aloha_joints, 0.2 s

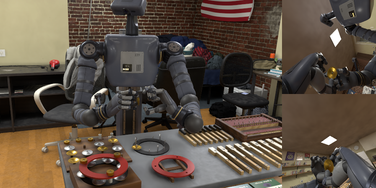R joints 23 8 -15 88 127 -47 -49, 554 5 249, 0 100 0, 59 1 81, 22, tips 17 21 106, 17 72 107, 6 45 64, -10 42 57, -22 41 52. L joints 46 10 -24 55 144 -95 -122, 553 16 249, 3 -100 -1, 59 2 -81, 32, tips 16 -14 108, 16 -80 109, 6 -44 74, -10 -40 66, -21 -39 60. Torso joints 673. Base. Camera 1655 -98 584, -96 9 -27, 9 100 3
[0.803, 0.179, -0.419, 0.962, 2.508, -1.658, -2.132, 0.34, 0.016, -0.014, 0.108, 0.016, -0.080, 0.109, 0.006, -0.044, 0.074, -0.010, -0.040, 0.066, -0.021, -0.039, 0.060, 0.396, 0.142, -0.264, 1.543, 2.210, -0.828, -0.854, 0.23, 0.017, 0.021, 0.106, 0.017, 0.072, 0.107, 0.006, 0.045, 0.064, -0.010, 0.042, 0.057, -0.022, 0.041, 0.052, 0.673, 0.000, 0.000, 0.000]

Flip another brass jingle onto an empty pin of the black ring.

[0.778, 0.174, -0.420, 1.023, 2.474, -1.580, -2.134, 0.34, 0.016, -0.015, 0.108, 0.016, -0.079, 0.108, 0.006, -0.044, 0.074, -0.010, -0.040, 0.065, -0.021, -0.039, 0.060, 0.396, 0.142, -0.264, 1.543, 2.210, -0.828, -0.854, 0.08, 0.017, 0.024, 0.105, 0.017, 0.068, 0.106, 0.006, 0.045, 0.064, -0.010, 0.043, 0.057, -0.021, 0.041, 0.052, 0.673, 0.000, 0.000, 0.000]
